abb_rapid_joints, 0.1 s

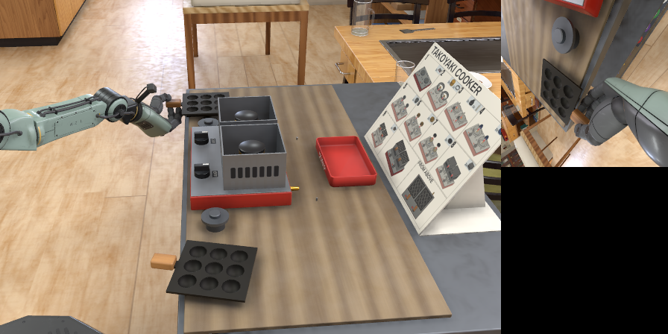R joints -25 -5 88 12 -26 138, 590 268 30, 67 74 1, 31 -26 -91, 21, tips 21 36 148, 32 81 151, 8 72 149, -14 51 68. Torso joints 705. Camera 95 -1100 719, 41 74 -53, 87 -49 0
MoveAbsJ [-25.0,-4.8,87.7,11.6,-26.3,137.6], vmax, fine, tool0;
g_MoveTo 21.5;
Set_thumb [21.0,35.6,147.7];
Set_index [31.5,80.7,150.8];
Set_middle [8.3,71.7,148.6];
Set_ring [-13.6,51.4,67.7];
Set_torso [705.0];

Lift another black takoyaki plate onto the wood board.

MoveAbsJ [-24.5,-5.7,88.7,12.3,-26.4,136.6], vmax, fine, tool0;
g_MoveTo 39.2;
Set_thumb [19.0,24.6,148.7];
Set_index [30.6,85.9,150.1];
Set_middle [8.3,83.7,149.6];
Set_ring [-13.6,50.4,73.7];
